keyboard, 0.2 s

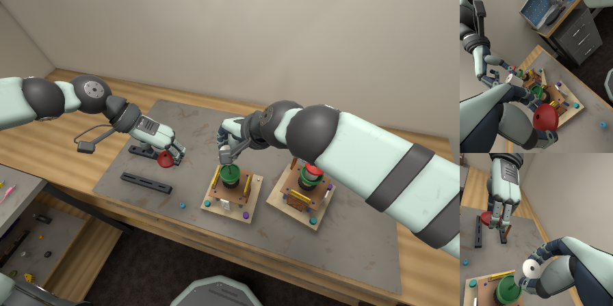R -35 405 274, -27 96 -9, -39 -2 92, 25, tips 12 19 104, 20 56 105, 6 57 105, -9 36 46. L -181 427 278, 0 100 0, -98 0 19, 42, tips 12 -9 104, 20 -63 105, 5 -64 105, -8 -36 46. Base. Camera 675, -6 83 55, 100 7 0

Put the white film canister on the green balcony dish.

R> f3 w1 x15 L> x15
